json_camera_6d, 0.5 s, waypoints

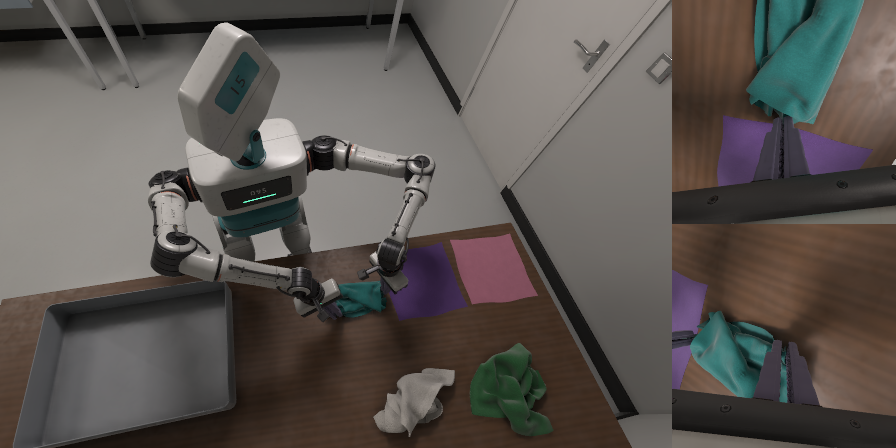R 0 283 1045, 36 52 77, -87 48 8, 8. L 166 216 1100, 8 54 84, -53 -69 50, 2. Base. Camera 1888, 6 -51 -86
{"right": {"position": [0.000, 0.283, 1.045], "rotation": [0.331, 0.704, -0.628, -0.873, 0.481, 0.078], "gripper": 0.008}, "left": {"position": [0.166, 0.216, 1.100], "rotation": [-0.844, 0.482, -0.237, -0.532, -0.687, 0.495], "gripper": 0.002}, "base": [0.000, 0.000, 0.000]}

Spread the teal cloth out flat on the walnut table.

{"right": {"position": [0.024, 0.270, 1.011], "rotation": [0.305, 0.636, -0.709, -0.842, 0.528, 0.112], "gripper": 0.008}, "left": {"position": [0.198, 0.212, 1.060], "rotation": [-0.850, 0.477, -0.221, -0.508, -0.635, 0.582], "gripper": 0.002}, "base": [0.000, 0.000, 0.000]}
